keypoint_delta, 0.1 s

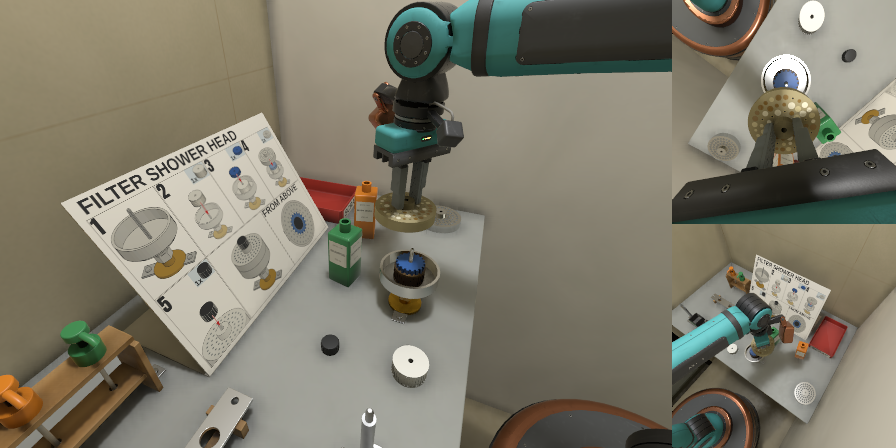R 112 264 470, 0 100 0, -87 -1 -49, 25. Camera 458, -1 56 83, 100 1 0

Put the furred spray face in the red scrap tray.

R482478558481501482521501517
